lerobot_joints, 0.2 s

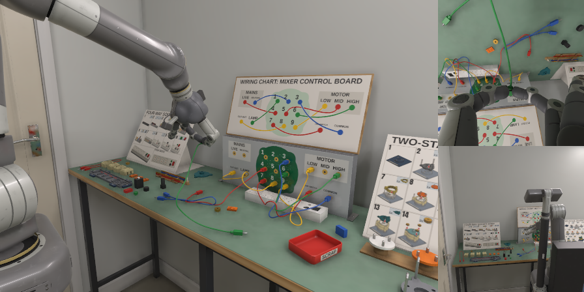R joints 65 -7 61 117 16 44 -125, 596 46 233, 51 16 -84, -10 99 13, 4, tips 0 -16 158, 30 122 159, 0 12 160, -30 124 158. Torso joints 669. Base. Camera 47 -651 416, 65 73 -22, 75 -66 -1
{"j1.pos": 65.2, "j2.pos": -6.6, "j3.pos": 61.5, "j4.pos": 117.5, "j5.pos": 16.4, "j6.pos": 43.6, "j7.pos": -125.2, "grip.pos": 3, "thumb_x.pos": 0.0, "thumb_y.pos": -15.6, "thumb_z.pos": 158.3, "index_x.pos": 30.3, "index_y.pos": 122.0, "index_z.pos": 159.4, "middle_x.pos": 0.0, "middle_y.pos": 11.9, "middle_z.pos": 160.1, "ring_x.pos": -30.3, "ring_y.pos": 123.8, "ring_z.pos": 157.8, "t1.pos": 669.3, "forward.pos": 0.0, "left.pos": 0.0, "turn_left.pos": 0.0}

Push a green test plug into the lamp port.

{"j1.pos": 66.2, "j2.pos": 1.1, "j3.pos": 69.6, "j4.pos": 117.0, "j5.pos": 2.4, "j6.pos": 36.2, "j7.pos": -108.4, "grip.pos": 0, "thumb_x.pos": 0.0, "thumb_y.pos": -1.6, "thumb_z.pos": 148.8, "index_x.pos": 30.3, "index_y.pos": 126.1, "index_z.pos": 155.3, "middle_x.pos": 0.0, "middle_y.pos": -9.1, "middle_z.pos": 146.8, "ring_x.pos": -30.3, "ring_y.pos": 123.5, "ring_z.pos": 158.5, "t1.pos": 669.3, "forward.pos": 0.2, "left.pos": 0.0, "turn_left.pos": 0.0}
